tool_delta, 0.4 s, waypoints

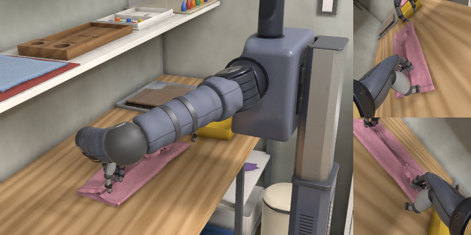R 14 725 1531, 3 100 -1, -98 3 18, 50, tips 15 14 124, 21 79 125, 4 80 125, -12 80 122, -28 82 109. L -204 748 1263, 0 100 0, -31 0 -95, 52, tips 15 -13 125, 21 -80 126, 4 -80 125, -13 -79 122, -28 -82 109. Base. Camera 798, -1 39 92, 100 2 0

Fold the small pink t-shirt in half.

R476502487497499453501t500500500i500500500m500500500r500500499l500500500 L461365443500500513499t500500500i500501500m500500500r500500500l500500500 B500500500
